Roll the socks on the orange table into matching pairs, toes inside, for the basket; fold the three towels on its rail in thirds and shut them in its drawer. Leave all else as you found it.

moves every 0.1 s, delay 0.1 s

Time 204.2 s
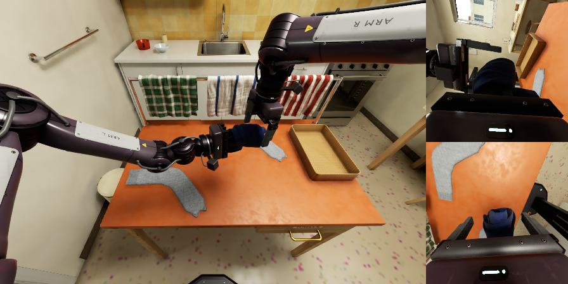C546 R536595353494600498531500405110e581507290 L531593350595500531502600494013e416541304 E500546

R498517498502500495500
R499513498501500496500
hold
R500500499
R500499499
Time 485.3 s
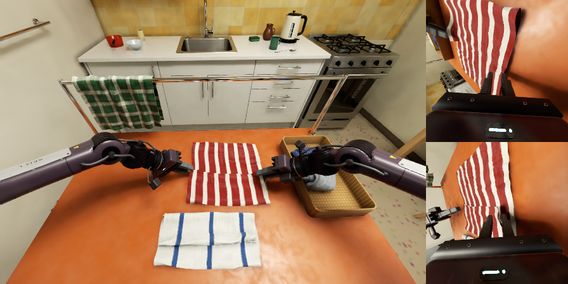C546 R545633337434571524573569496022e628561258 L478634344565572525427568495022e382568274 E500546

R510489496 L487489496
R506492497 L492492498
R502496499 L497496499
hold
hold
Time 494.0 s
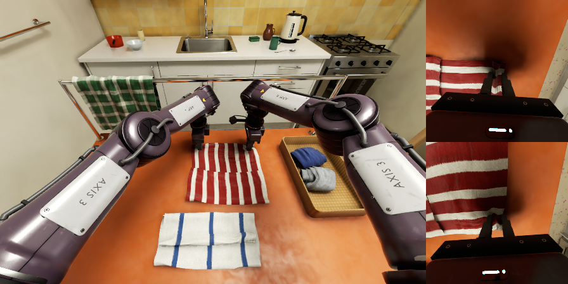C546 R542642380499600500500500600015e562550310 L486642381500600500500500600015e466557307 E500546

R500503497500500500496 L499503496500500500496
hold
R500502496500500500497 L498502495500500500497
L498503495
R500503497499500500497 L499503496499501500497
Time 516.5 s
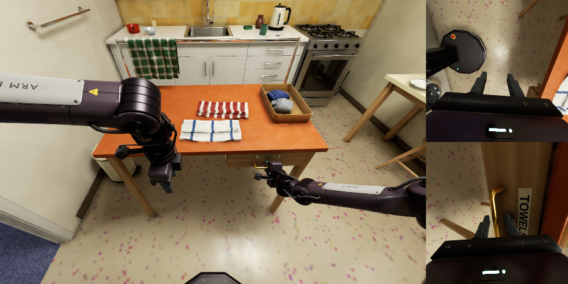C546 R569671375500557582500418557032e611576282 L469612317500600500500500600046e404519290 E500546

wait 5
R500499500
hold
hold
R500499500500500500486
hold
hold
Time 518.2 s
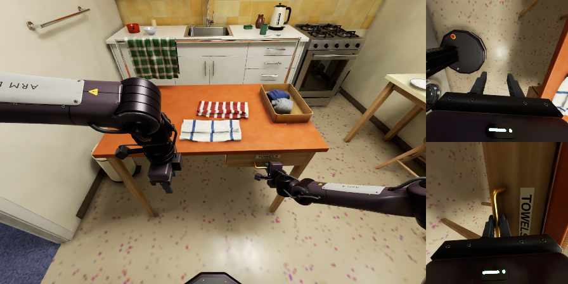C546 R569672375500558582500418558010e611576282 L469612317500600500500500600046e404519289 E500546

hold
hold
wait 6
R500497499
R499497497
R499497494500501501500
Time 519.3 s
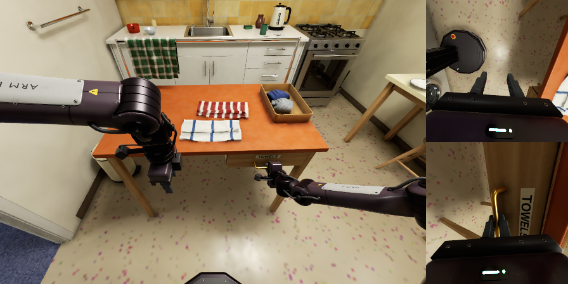C546 R569672375500557582499418557010e611576282 L469612317500600500500500600046e404519289 E500546

R499497491
R499497486
R499497481
R499497478500500501500
R498497476
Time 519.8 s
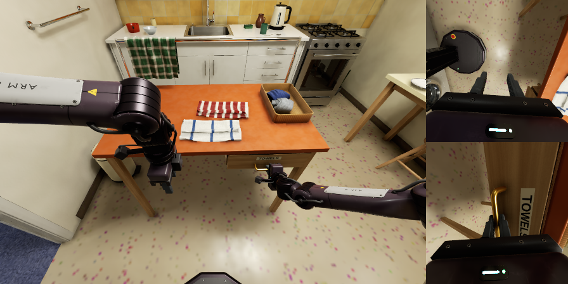C546 R569672371501557582498418557010e612575280 L469612316500600500500500600046e404519288 E500546

R498497473
R498497471
R497497470
R497497469500500501500
R496497468
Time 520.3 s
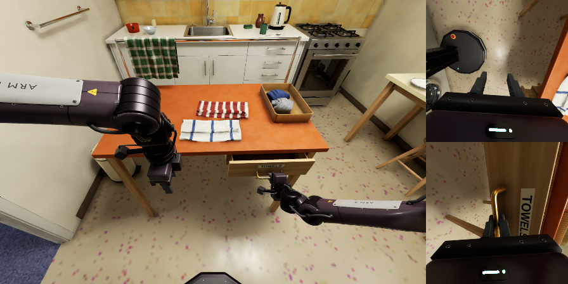C546 R569672359501557582498418557010e616575275 L469612316500600500500500600046e404519288 E500546

R496497469
R495497470
R495497471
R494497473
R494497476
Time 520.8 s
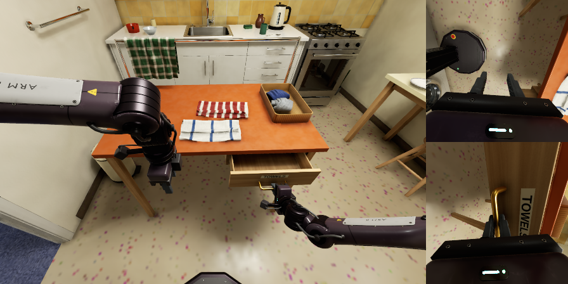C546 R569672345501557582498418557010e619575270 L469612316500600500500500600046e403519288 E500546

R494497480
R493497483
R493497485
R493497487500499501500
R493497488
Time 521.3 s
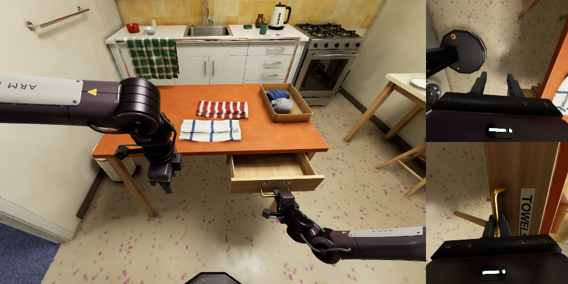C546 R569672338501557582498418557010e620575267 L469612316500600500500500600046e403519289 E500546

R493498490500498501500
hold
hold
R493498493
R493498491
R493498488
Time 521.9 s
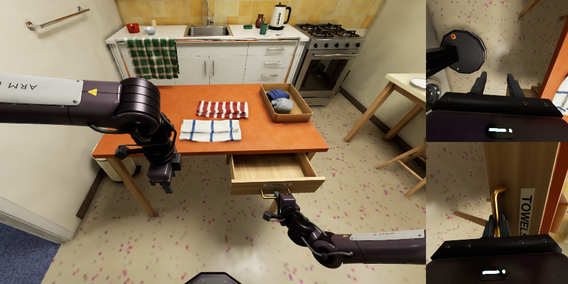C546 R570672337501556583497417556010e620576267 L469612317500600500500500600046e403519289 E500546

R493498487
R493498488
R494498488
R494498487
R494498487
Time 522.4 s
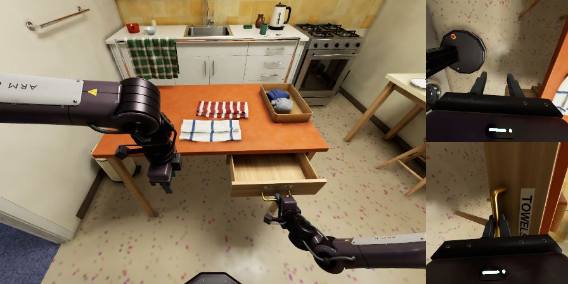C546 R570672334500556583497417556010e621576266 L469612317500600500500500600046e403519289 E500546

R494498488
R494498488
R494498488
R494498488
R494498487
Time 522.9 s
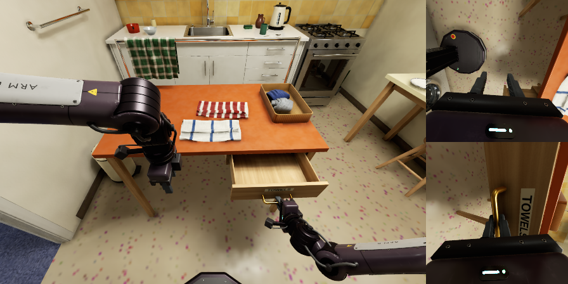C546 R570672331500556583497417556010e621576265 L469612317500600500500500600046e403519289 E500546

R494498487
R494498487
R494498488
R495498488
R495498488
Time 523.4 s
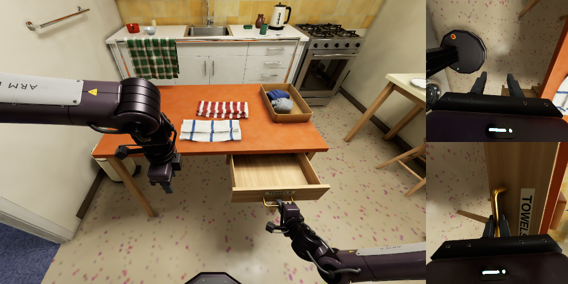C546 R570672328500556583497417556010e621577264 L469612317500600500500500600046e403519289 E500546

R495498488
R495498487
R495497487
R495497488
R495497489
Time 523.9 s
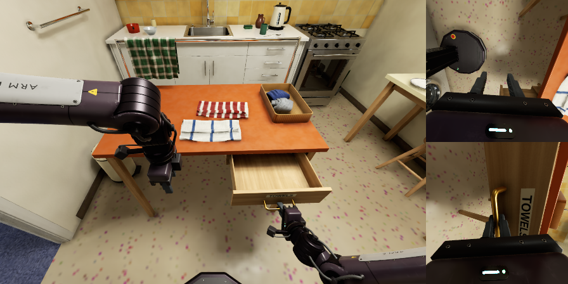C546 R570672324500556583497417556010e622577262 L469612317500600500500500600046e404519289 E500546

R495497488
R495497488
R495497488
R495497488
R496497488
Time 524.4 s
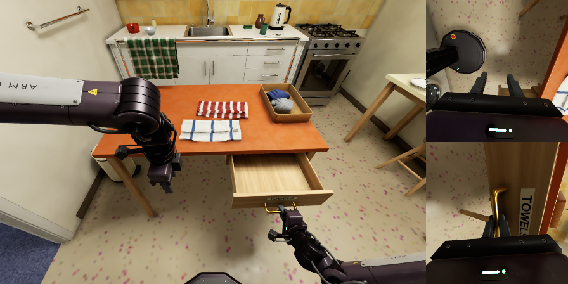C546 R570672321500556583497417556010e622578261 L469612317500600500500500600046e403519289 E500546

R496497488
R496497488
R496497488
R496497488
R496497488
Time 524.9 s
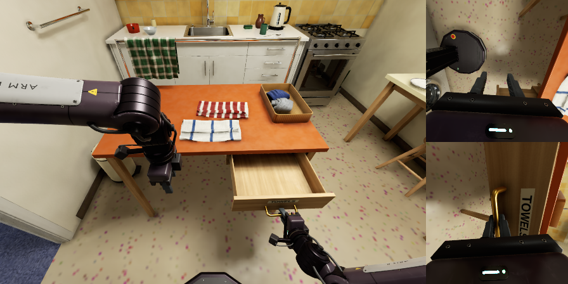C546 R570672318500556583497417556010e622578261 L469612317500600500500500600046e404519289 E500546

R496497488
R496497488
R496497488
R496497488
R496497488
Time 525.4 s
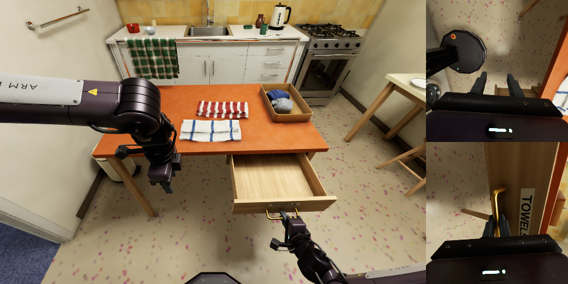C546 R570672315500556583497417556010e622579260 L469612317500600500500500600046e404519289 E500546

R496497488
R496497488
R496497488
R497497488
R497497488
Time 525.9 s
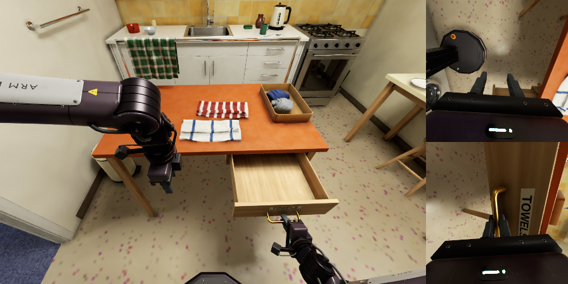C546 R571672312500556583497417556010e622579259 L469612317500600500500500600046e404519289 E500546

R497497488
R497497487
R497497488
R497497488
R497497488
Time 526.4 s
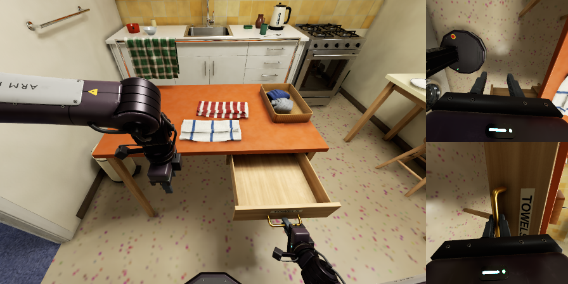C546 R571672309500556583497417556010e623580258 L469612317500600500500500600046e404519289 E500546

R497497488
R497497488
R497497488
R497497488
R497497488
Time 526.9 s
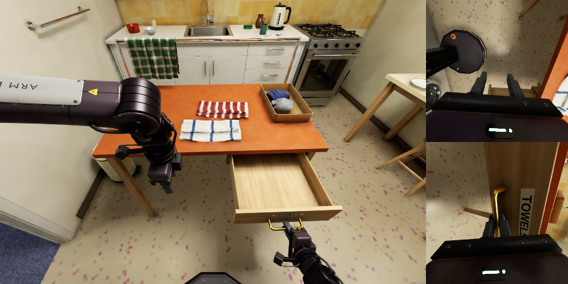C546 R571672306500556583497417556010e623581257 L469612317500600500500500600046e404519289 E500546

R497497488
R498497489
R497497491
hold
hold
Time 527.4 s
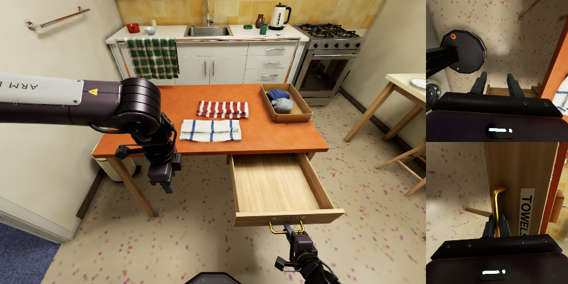C546 R571672303500556583497417556010e623582256 L469612317500600500500500600046e404519289 E500546

R499499499500500500500
hold
hold
hold
R499499498500500500510
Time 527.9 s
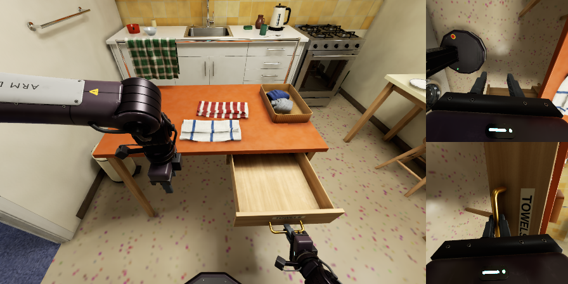C546 R571672304500556583497417556010e623581257 L469612317500600500500500600046e404519290 E500546

hold
R499499498500500500512
hold
hold
hold
R500499500500500500510
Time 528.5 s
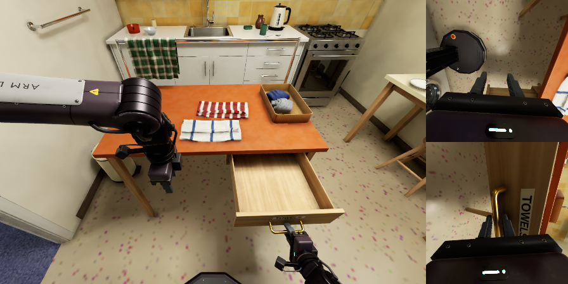C546 R571672303500557582497418557022e623581257 L469612317500600500500500600046e404519290 E500546

hold
R499499499500500500504
R498495491
R498491481500500500504e504500487
R499487477e506498481
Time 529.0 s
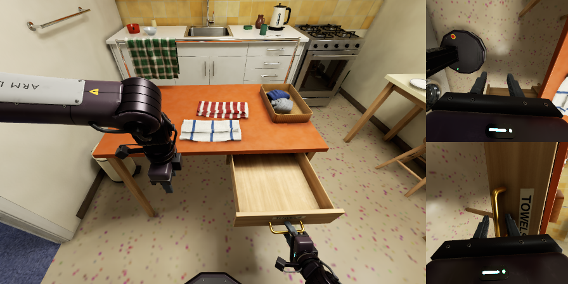C546 R571671302499557582497418557036e623581256 L469612317500600500500500600046e404519290 E500546

R500484479e506495482
R499488487e504496489
hold
hold
hold
